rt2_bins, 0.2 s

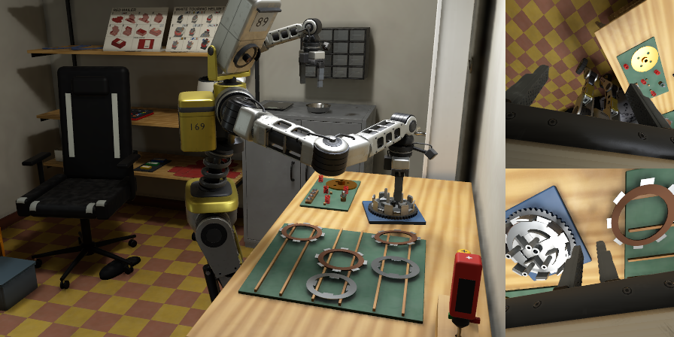R 502 -281 107, 1 -1 -100, -35 -94 0, 20. L 378 332 351, 0 0 -100, 35 -94 0, 110. Base. Camera -76 -1640 640, 11 95 -30, 99 -12 -1

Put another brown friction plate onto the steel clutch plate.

0 125 118 113 122 125 122 201 128 128 128 128 128 128 0 128 128 128
